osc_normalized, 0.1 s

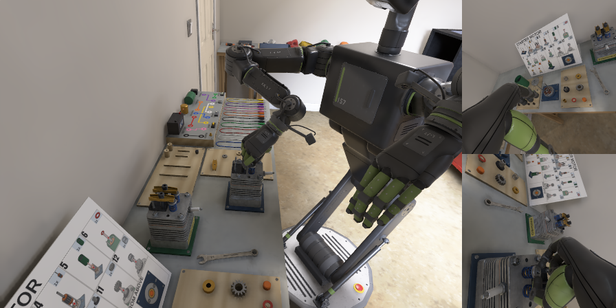R 421 -59 142, 14 -33 -93, 94 34 2, 7, tips 17 31 107, 18 62 108, 6 45 63, -10 43 56, -22 41 52. L 404 344 339, 0 0 -100, -100 0 0, 96, tips 15 12 123, 21 -106 124, 4 -106 125, -13 -107 122, -28 -104 102. Base. Camera 780 530 652, -36 -74 -56, -90 43 2

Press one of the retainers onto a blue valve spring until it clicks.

[0.000, 0.001, -0.014, 0.000, 0.000, 0.000, 1.00, 0.000, 0.000, 0.000, 0.000, 0.000, 0.000, 0.000, 0.000, 0.000, 0.000, 0.000, 0.000, 0.000, 0.000, 0.000, 0.000, 0.000, 0.000, 0.000, 0.000, 0.000, -1.00, 0.000, 0.000, 0.000, 0.000, 0.000, 0.000, 0.000, 0.000, 0.000, 0.000, 0.000, 0.000, 0.000, 0.000, 0.000, 0.000, 0.000, 0.000]
